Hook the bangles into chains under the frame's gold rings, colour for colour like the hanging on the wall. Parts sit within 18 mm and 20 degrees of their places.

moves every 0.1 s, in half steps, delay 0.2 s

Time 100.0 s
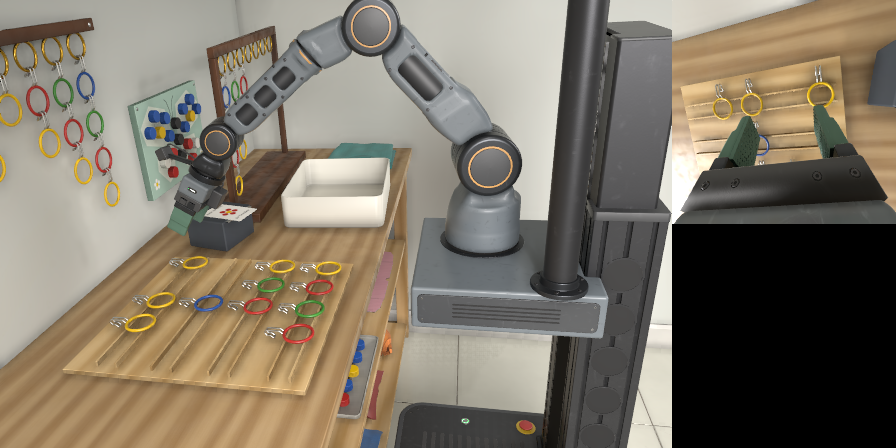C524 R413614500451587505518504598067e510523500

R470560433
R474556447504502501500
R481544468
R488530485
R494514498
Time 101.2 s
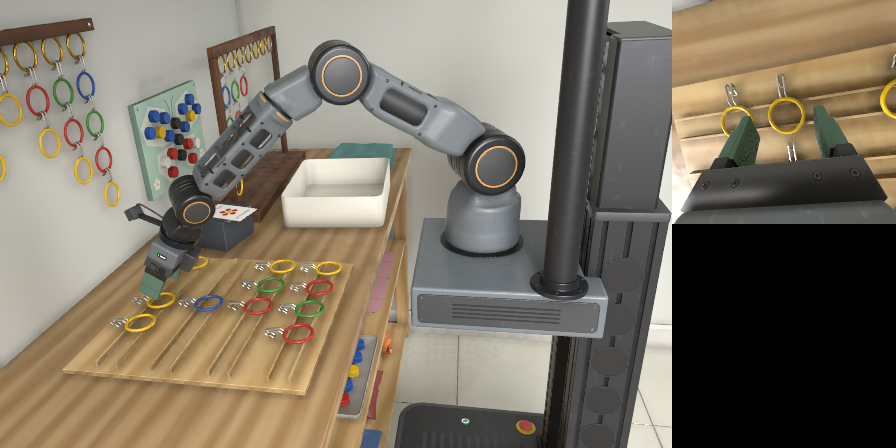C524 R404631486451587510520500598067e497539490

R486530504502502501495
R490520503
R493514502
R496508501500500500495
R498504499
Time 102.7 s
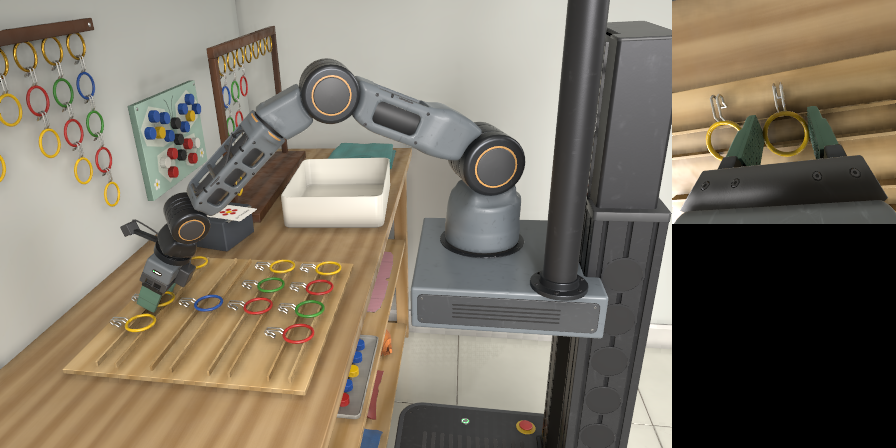C524 R401635487451586510520500598054e495542491

R522410548494496500500
R530416561493496502500
R536426569494496504500
R540434575494496504500
R542444582494498504500
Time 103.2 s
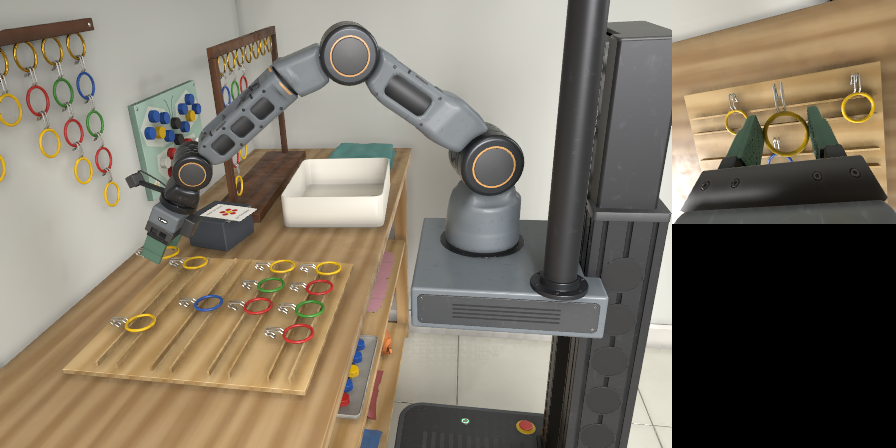C524 R407613498450586505517505598054e507526499

R545450585494498506500
R546456588496498507500
R548458588497498508500
R550462589497500508500
R550464589499500510500
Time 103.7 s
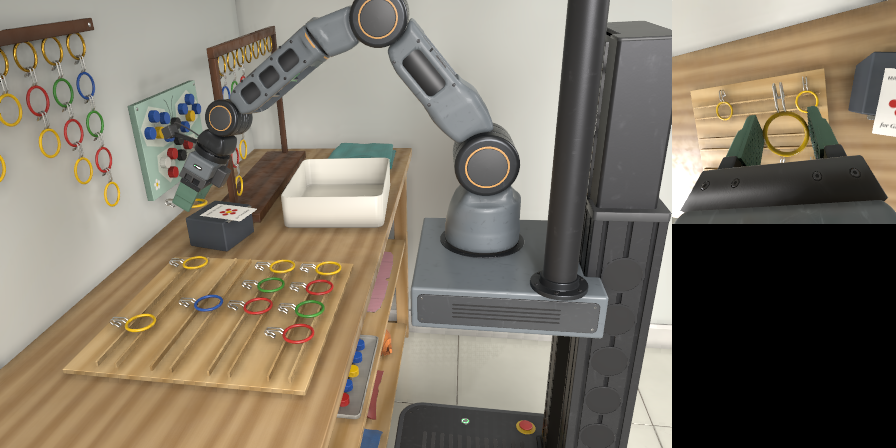C524 R419598521444583498514511598054e521515508

R553464588502502511500
R555466588504504512500
R556468589504504514500
R556470589506504515500
R551468591507504517500
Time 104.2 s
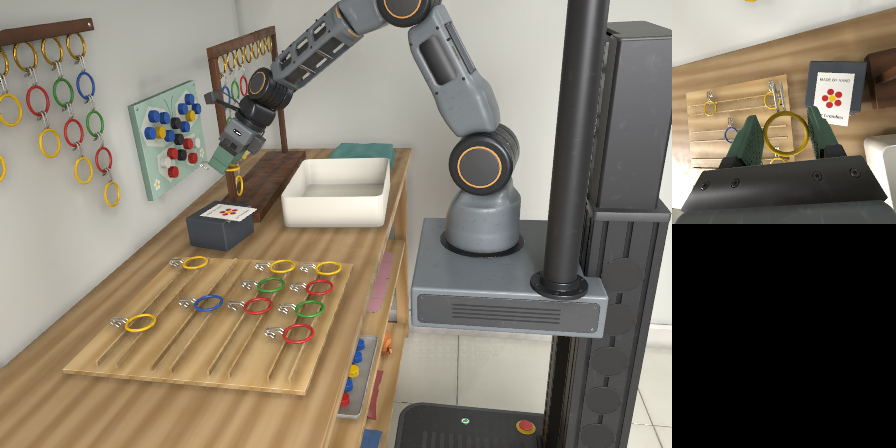C524 R433588545435576499514513598054e534510514

R544468593506506519500
R534470598506506521500
R525470601506504525500
R513470606505504529500
R501470608506502532500
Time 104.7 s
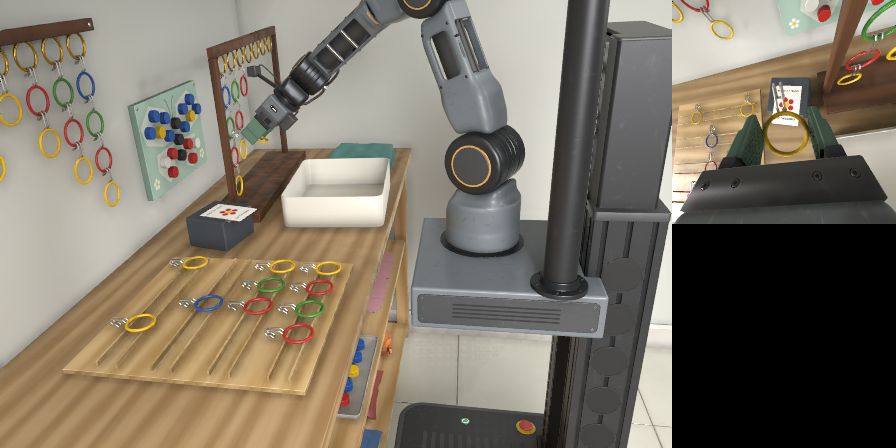C524 R446579571422563505516511598054e541509519

R493474607506502534500
R489476606507502536500
R489478606509502537500
R490482604509502537500
R492486599511502537500
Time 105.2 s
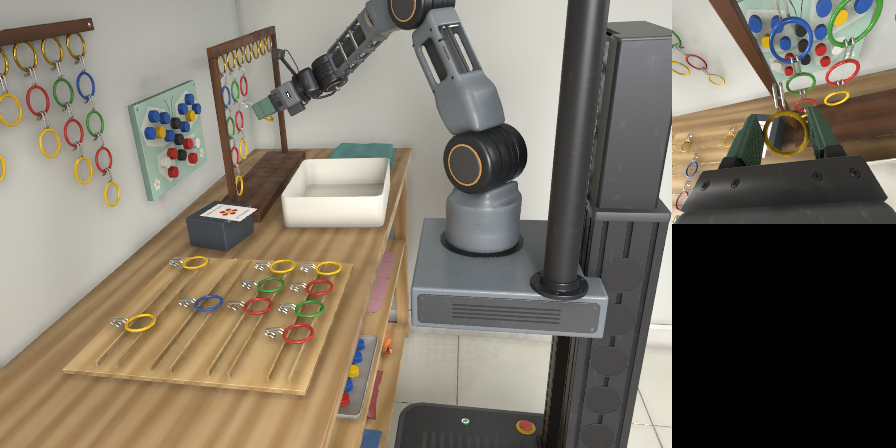C524 R445572601407535510514510598054e536518536

R495490595511504537500
R496494592513504536500
R499498584514504534500
R495502570513502530500
R490506556511502525500
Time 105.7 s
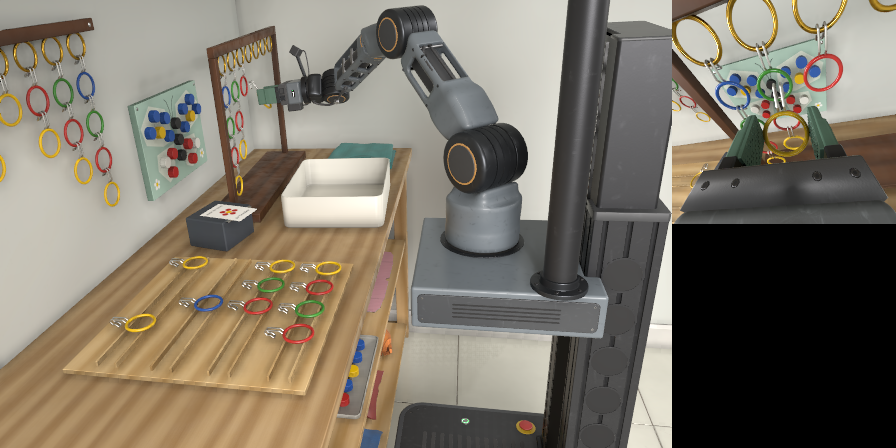C524 R444568627401500513513504599054e532536555

R481506536507502517500
R479504518503502510500
R485500506
hold
hold
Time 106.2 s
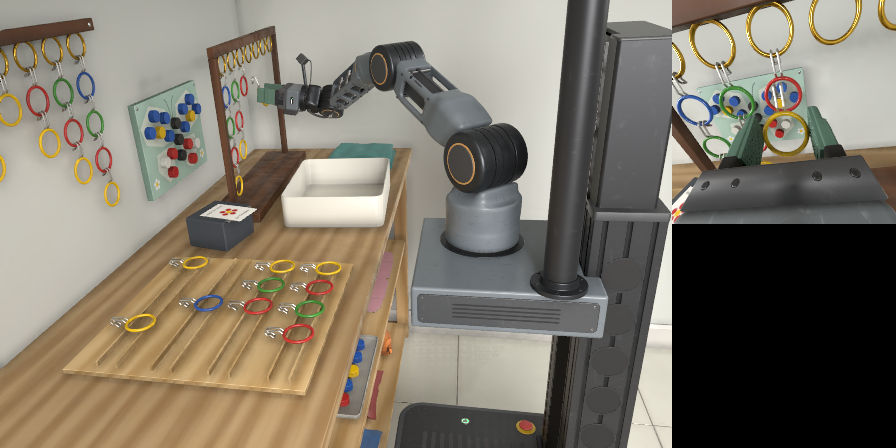C524 R441569638403482514515499599054e528549562

hold
hold
hold
R489510501
R476520502
R470526502
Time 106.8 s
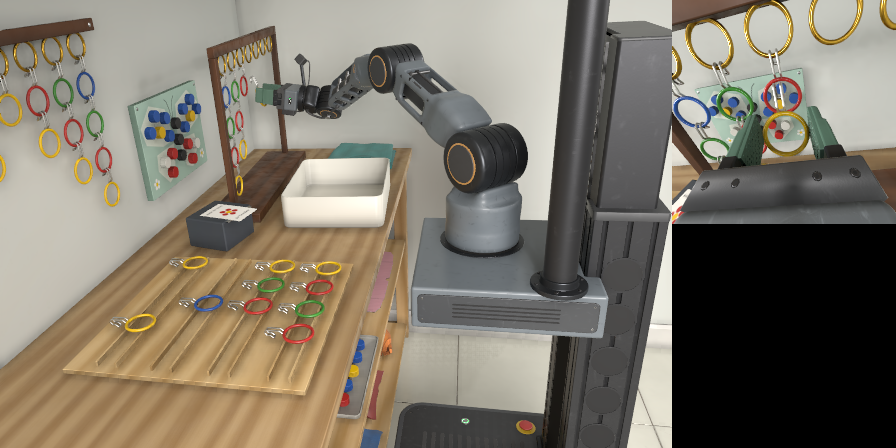C524 R440570638403483514515499599054e528550562

R472526503
R480524504
R487522502
R496518501
R500518500500500500513
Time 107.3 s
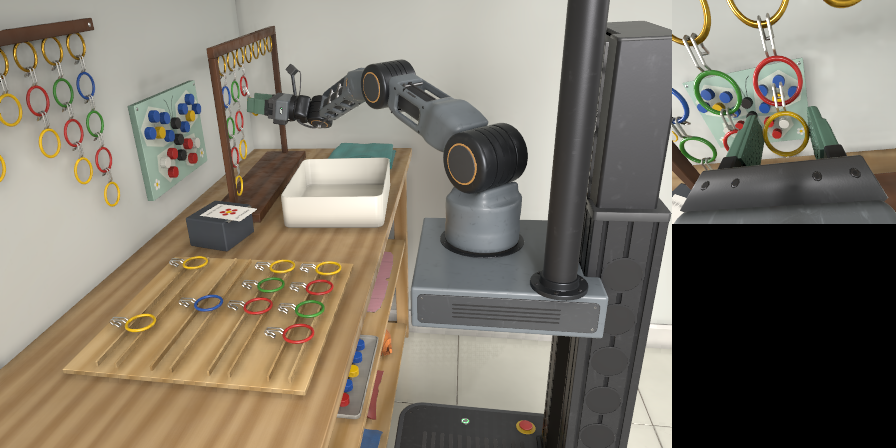C524 R433577639403482514515500599054e524558563

R503514499
R503508499
hold
hold
hold
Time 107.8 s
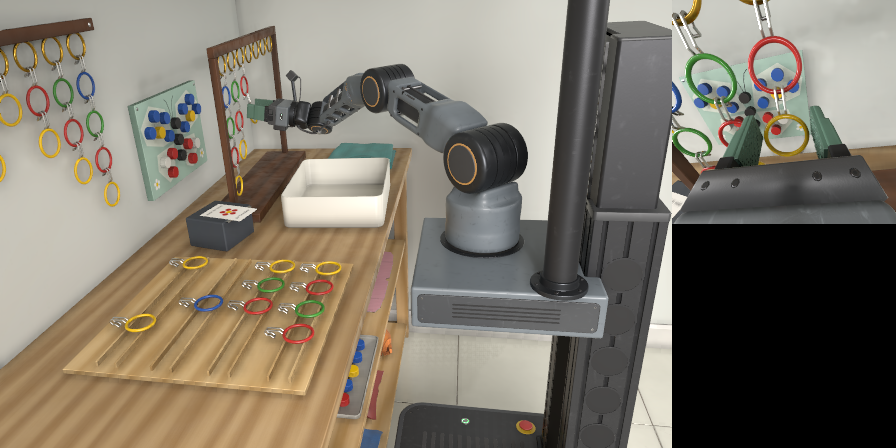C524 R434580639403482514515500599068e524560564

R500500500
hold
hold
hold
R522500497
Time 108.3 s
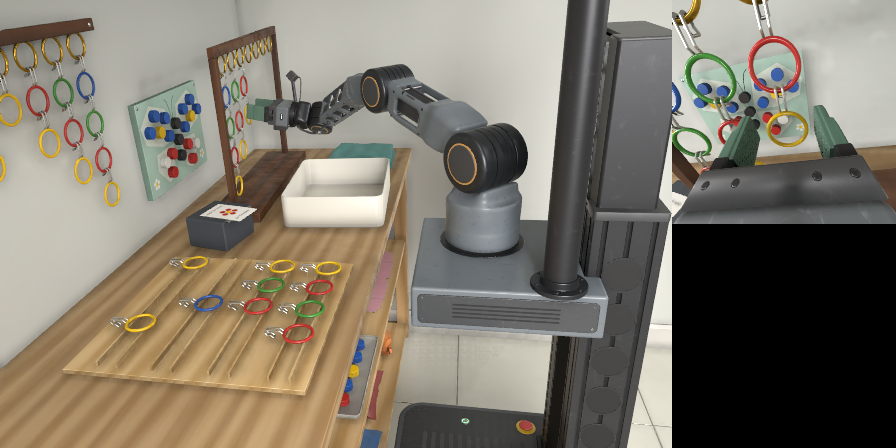C524 R434580639403482514515500599067e524560564

R547500491
R568498473498500493500
R574500451494498485500
R564500424491496478500
R547502404491494471500
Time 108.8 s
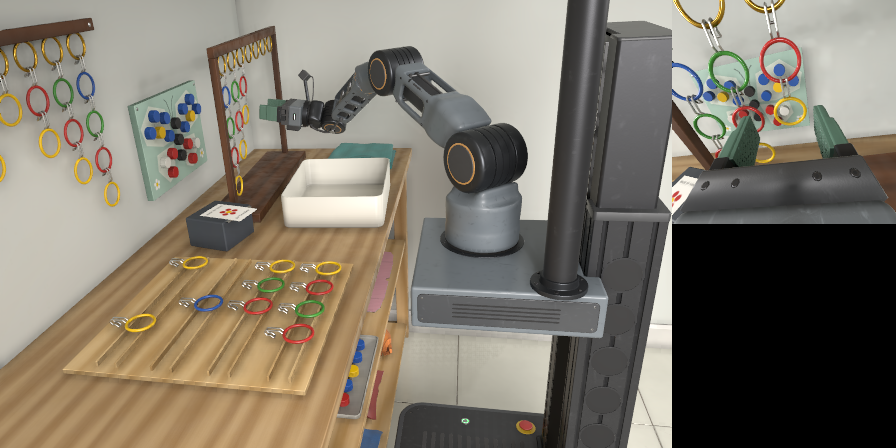C524 R447580634402488515515501599067e530545561

R526504393489494469500
R510506389488492468500
R493506390488492468500
R482504390488492466500
R476504390488494466500
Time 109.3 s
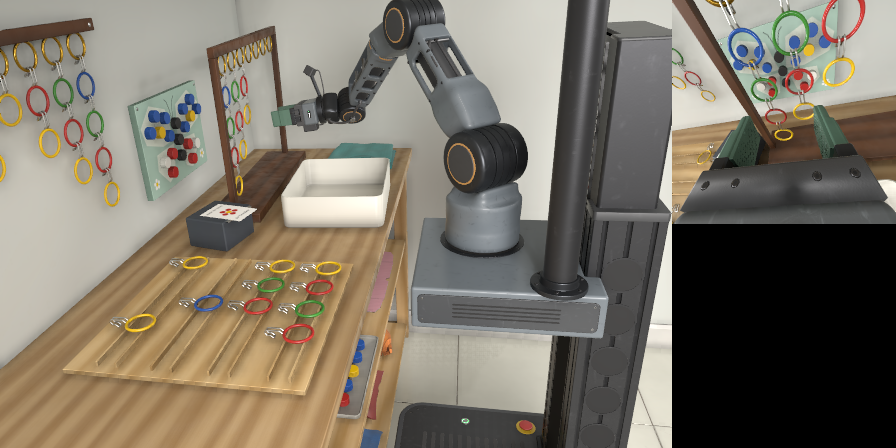C524 R452581603402519509511508599067e537522543

R472504396490496467500
R468506396492496468500
R465506397494496468500
R464508399493496470500
R464510399493496470500
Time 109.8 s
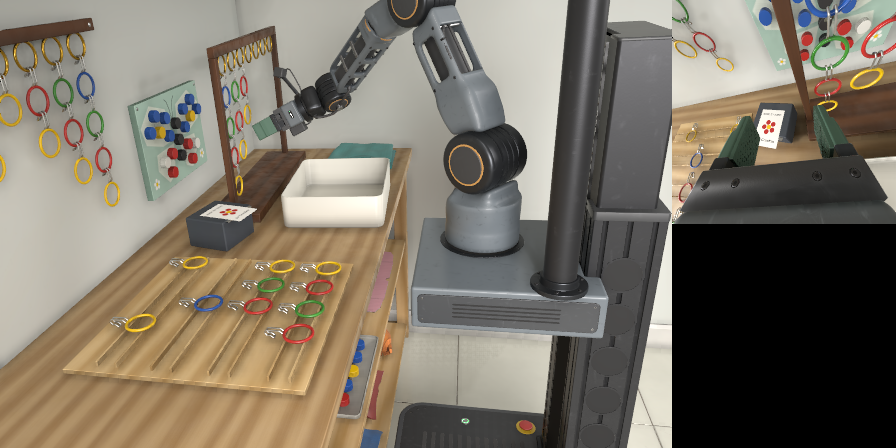C524 R445583577411546504511513599067e538512525

R464516401494496473500
R463520403496496475500
R463522403495496477500
R463524403495496477500
R464526401496496480500
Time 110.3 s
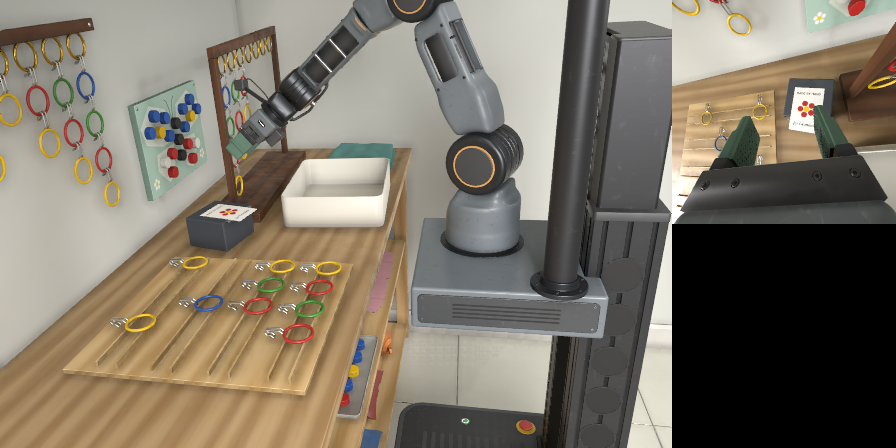C524 R435587550426567498511515598067e535510515

R466526402499496483500
R466528402499496483500
R465532404498496482500
R461536409497496484500
R459540410497498484500
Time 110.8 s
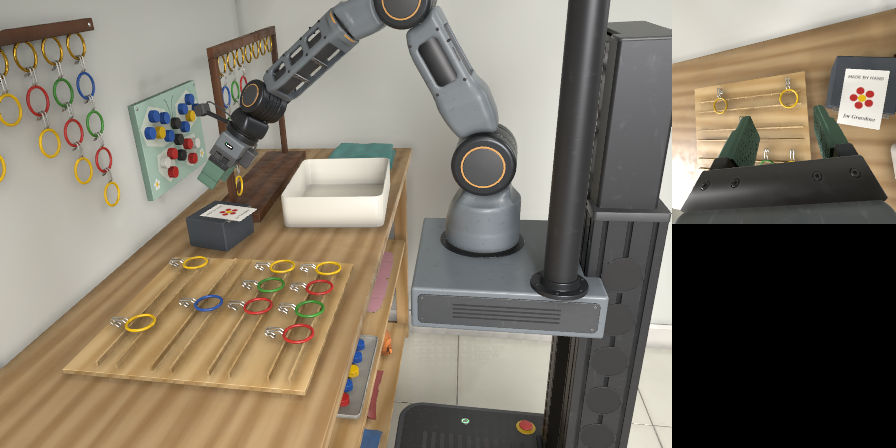C524 R425595523439579495510514599067e526512508

R461542411499500485500
R461544411502500488500
R463544409504502489500
R464546412505504491500
R466548413506504494500
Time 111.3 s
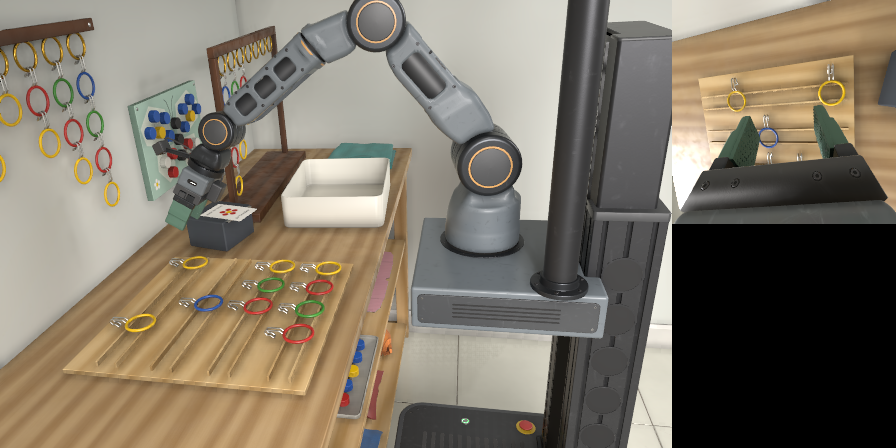C524 R414607498451587496512511599067e512521500

R466550413508504496500
R468552415509506499500
R469552418508508503500
R473550432507506504500
R476546447505504504500
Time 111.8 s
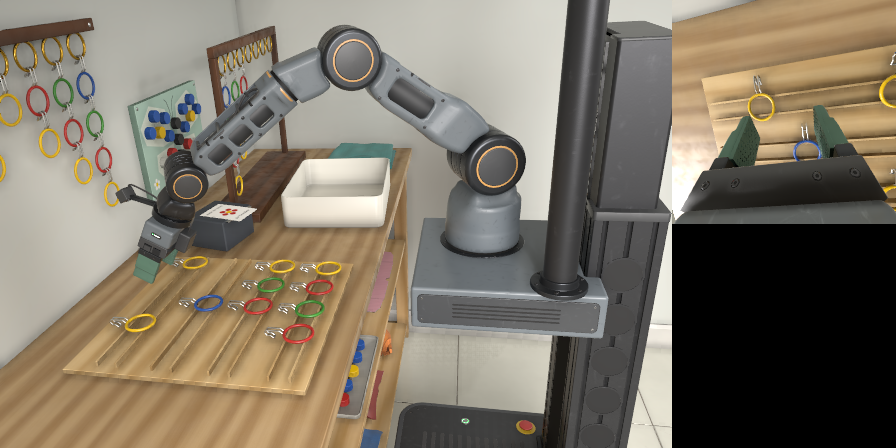C524 R405621475453588506518502598067e500535486

R483538469503502503500
R488528485501502503500
R496514494
hold
hold
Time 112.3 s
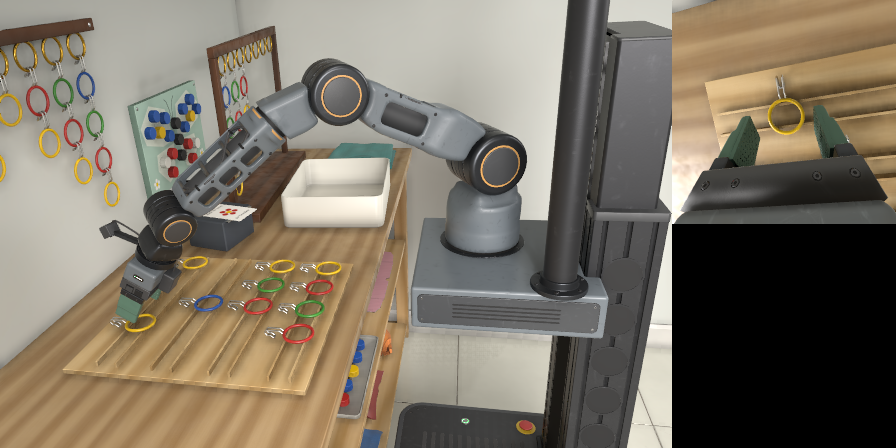C524 R401630466451587510521500598067e496544481

hold
hold
R493514502
R488528504
R486532504
R489528502500500500495
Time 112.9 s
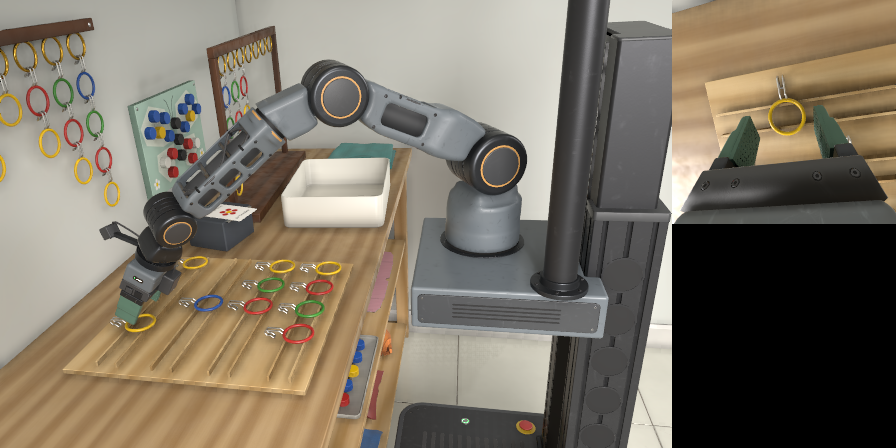C524 R400632467451587510520500598067e494547481

R491522501
R495516503
R497506503
R497504501500500500495
hold
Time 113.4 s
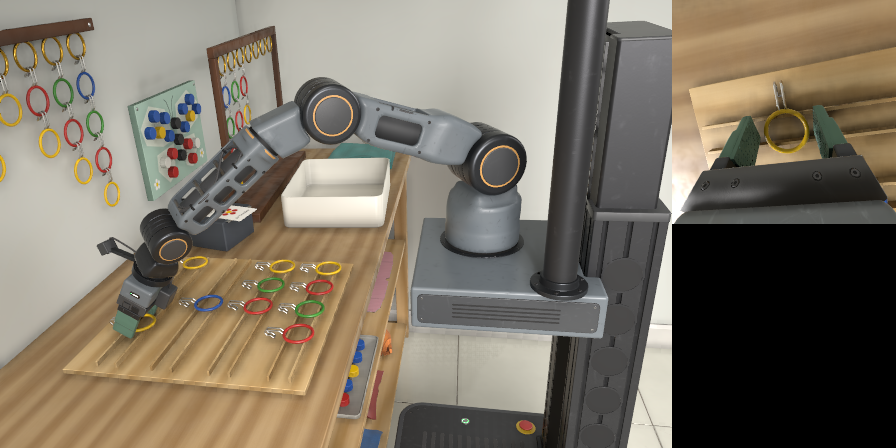C524 R397638467451587510520500598062e492552481

R500500500500500500495
hold
R500498500499500502495
hold
hold
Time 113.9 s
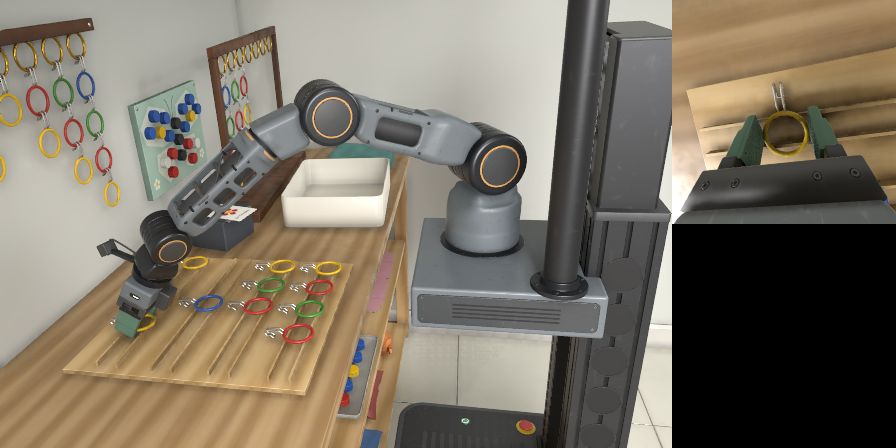C524 R397639467451586510520500598055e492552481

R500478500500498500500
R504452501500496500500
R515426507501490498500
R528414512501482496500
R550414521501476492500
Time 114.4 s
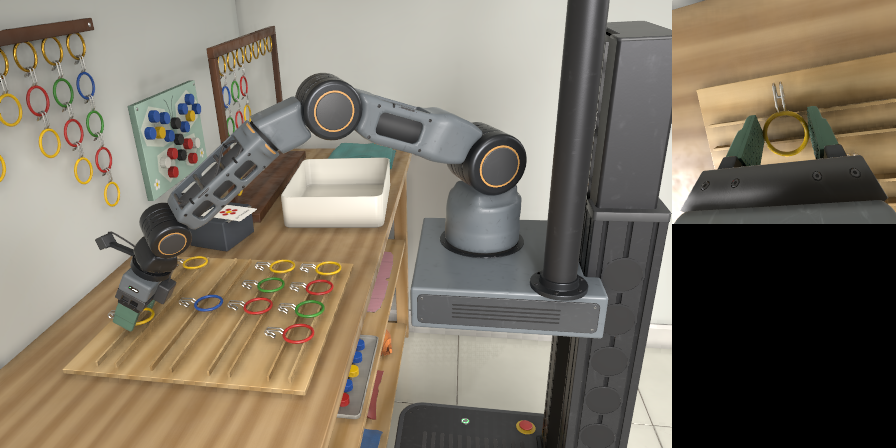C524 R398632468450586509518500598054e495545482

R570424530502474488500
R578430533501474490500
R578434533499476491500
R570442530498480493500
R557450526499484497500
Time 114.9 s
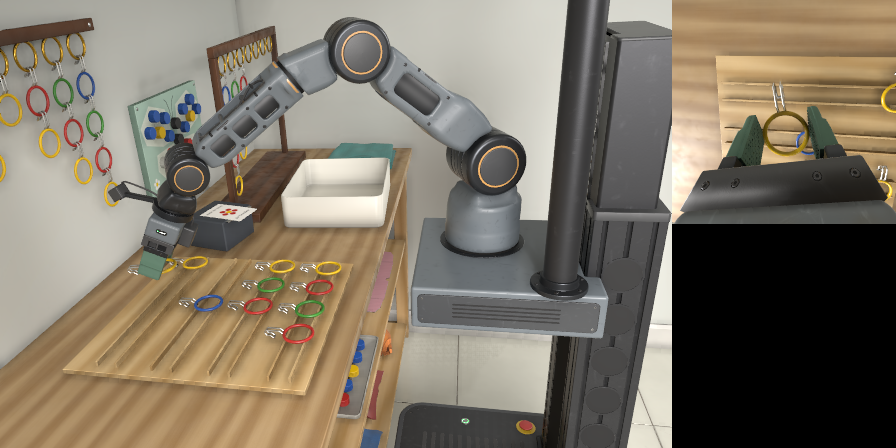C524 R414610474456590499495499600054e511523490

R540464518
R528478512
R513490506
hold
hold
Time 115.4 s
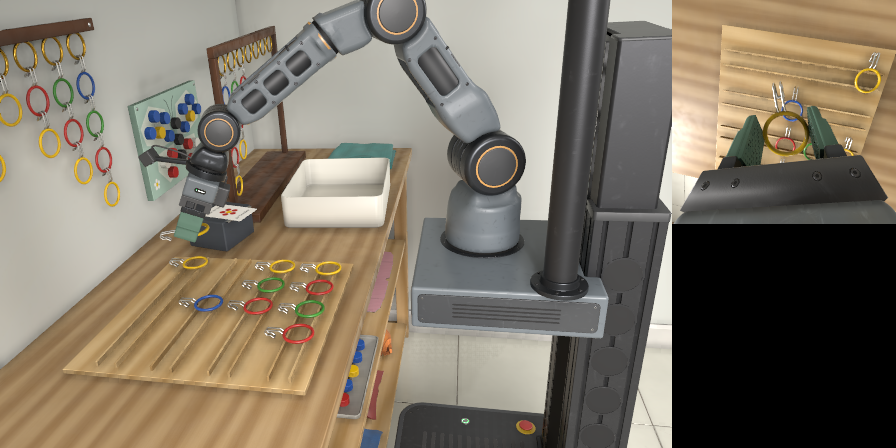C524 R426600479458590494486500599054e522515493

hold
B500500501
B499500504
B496500511
B494500520
B491500528
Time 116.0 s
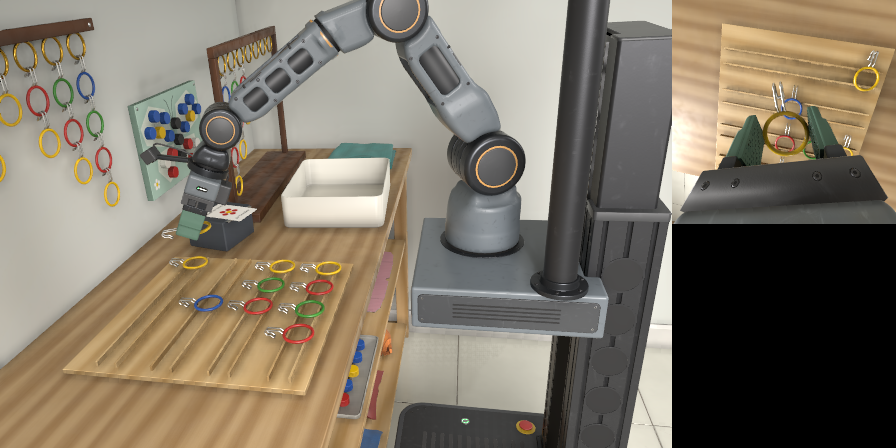C524 R427600478458591493485500599054e522515492

R501500498 B489500535
B486499542
R501500498 B484499549
B482499554
B481499558
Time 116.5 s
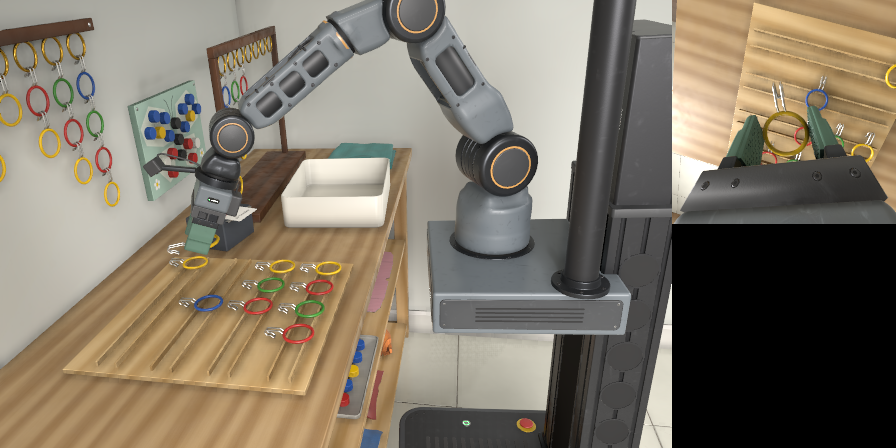C524 R436600458459591488473500596054e530515484

B479499564
R501498498 B477498570
R503498499 B475498574
R503500499500498500500 B474498576
B474498578
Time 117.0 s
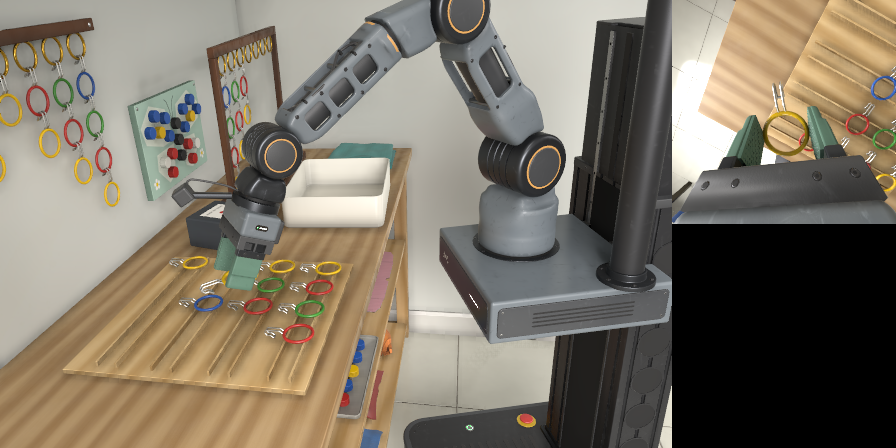C524 R465600420464591478448500585054e546515471

B474498581
B473498582
B473498582
B473498582
B473498580
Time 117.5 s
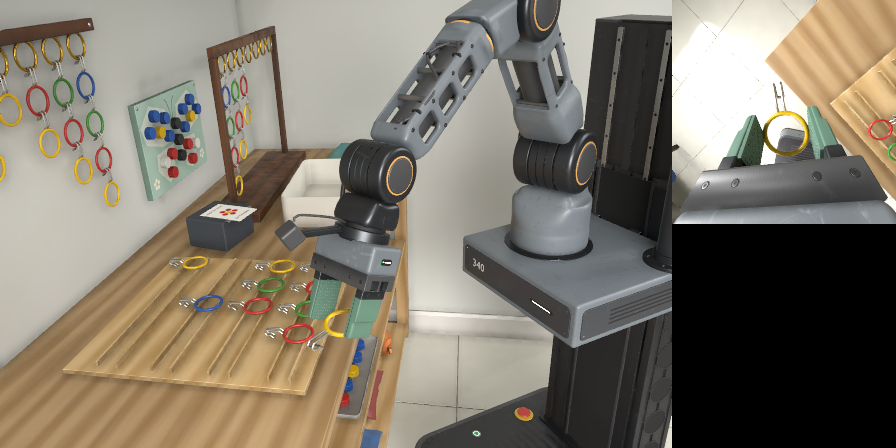C524 R508600389473591467424500564054e570515462

B474498578
B475498576
B476498573
B477498568
B479498563
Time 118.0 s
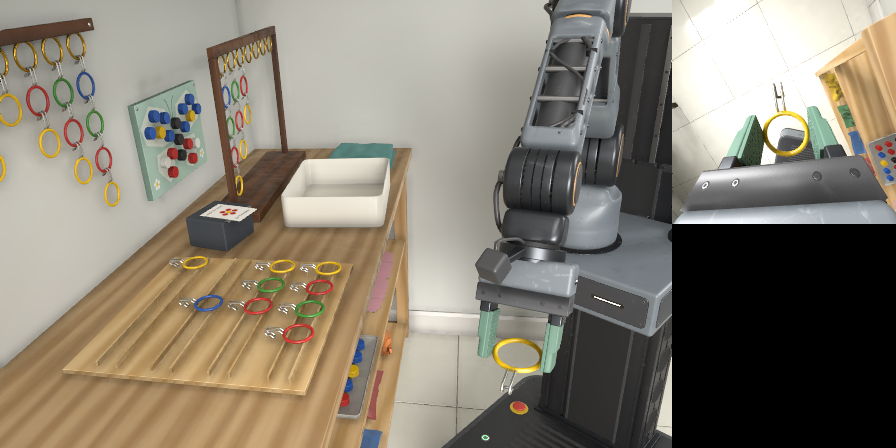C524 R552600373483591461409500542054e594515461

R497500501 B480498558
B482499552
B485499546
R498500499 B487499540
B489499534
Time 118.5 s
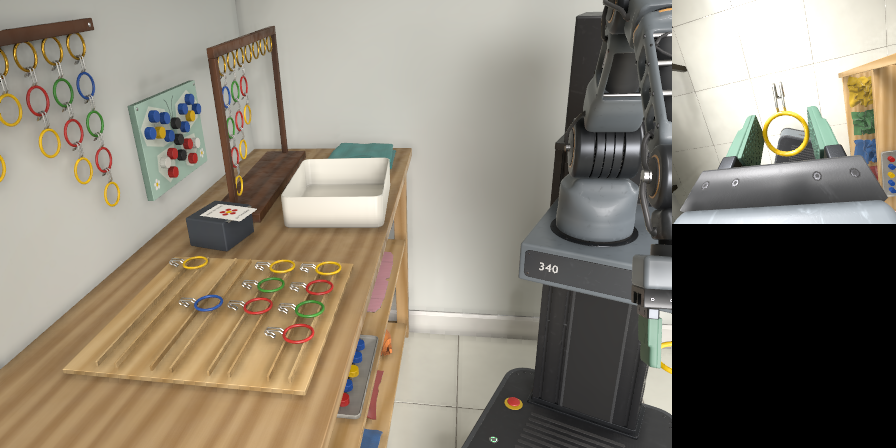C524 R591600370492591458402500520054e612515465

B492499526
R496500499 B494499518
B497499511
R497500501500502500500 B498499502
B495499493
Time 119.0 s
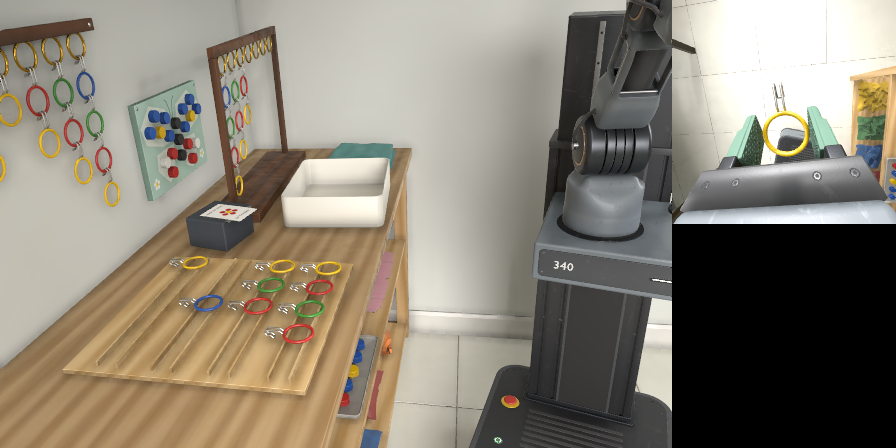C524 R609600371496591458400500510054e618515467

B487499481
B479500467
R499498502 B472501452
B465501442
R497498501 B459502434
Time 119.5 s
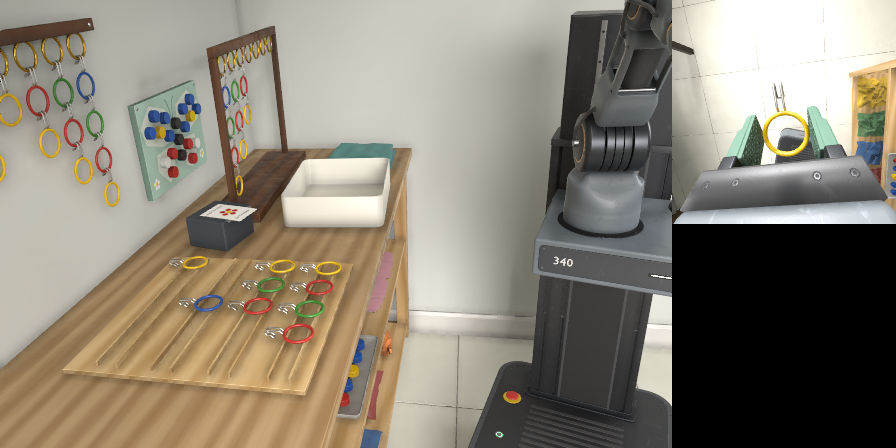C524 R601600381492591458402500518054e618515476

B455503427
B452504420
B449504419
B447505418
R499500502 B447505418
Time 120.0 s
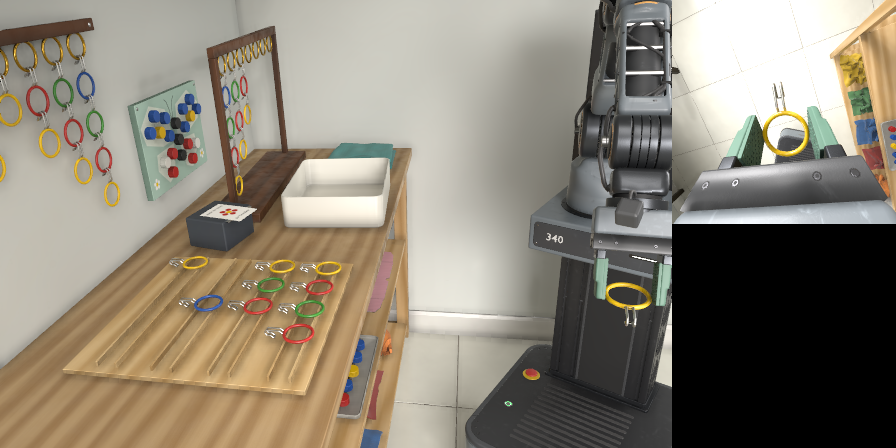C524 R581600410483591461408500540054e620515501

B449505421
B451505427
R503500499 B454504433
B458504441
B464503449
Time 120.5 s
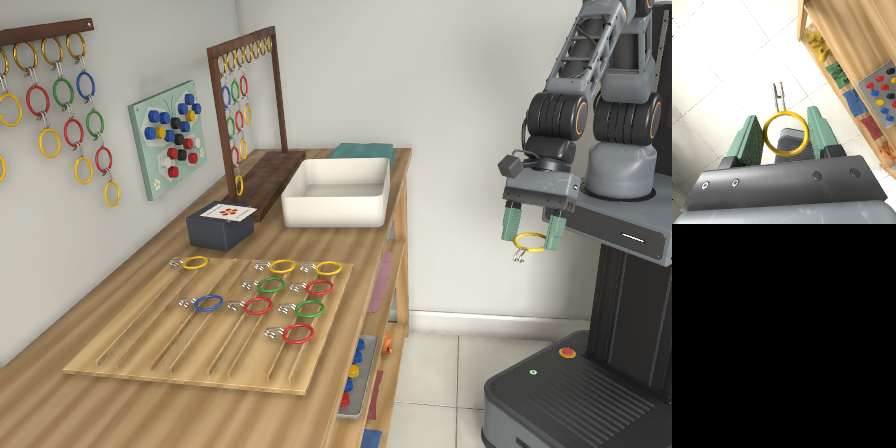C524 R565600457472591468426500567054e630515528

R499500497 B470503459
B478502470
R501502498 B485502481
R501502498 B493502492
R501500498
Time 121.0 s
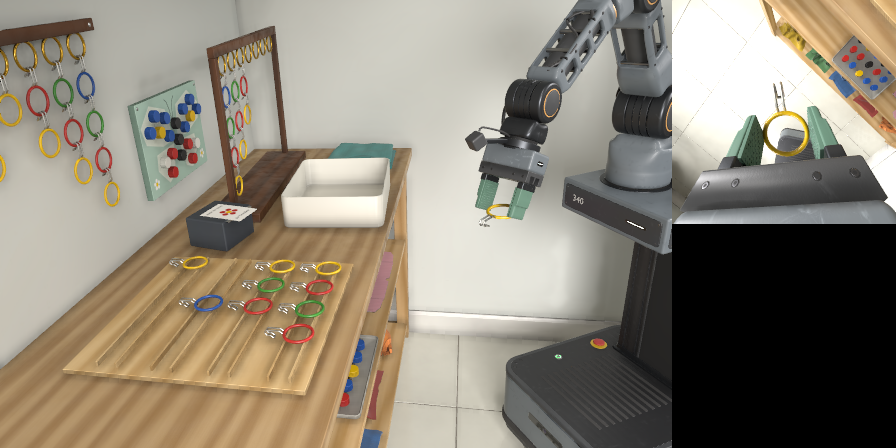C524 R564599478467590473436500577054e638515540

hold
hold
hold
B501500499
B507500495
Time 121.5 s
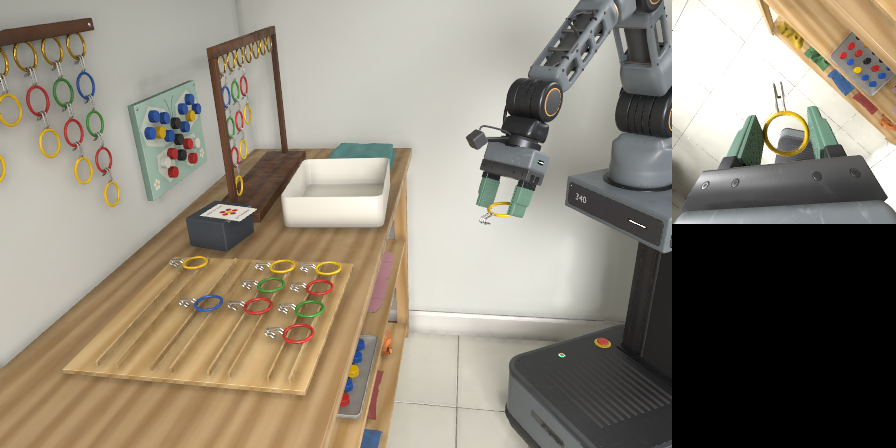C524 R564600479467591473437500577054e639515540

B516500487
B526499475
B536498462
R497500503 B545498455
B552497452
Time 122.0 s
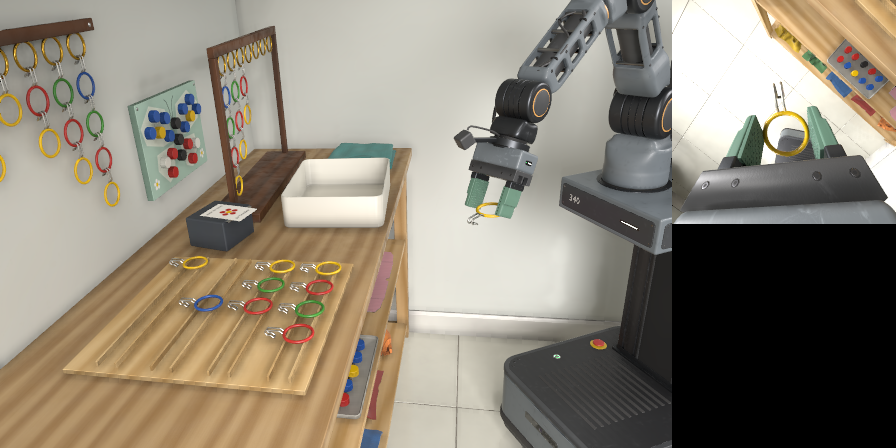C524 R553599481466590474439500580054e627515539

B558496447
B562495443
R497502501 B565495443
B568495444
B568495446
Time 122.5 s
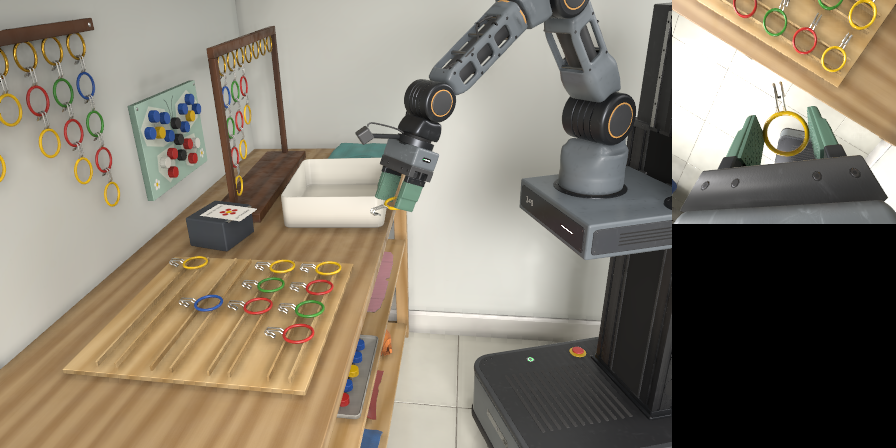C524 R504600502462591482457500590054e591515543

B566495447
B562496451
B558496457
B552497461
B544497467
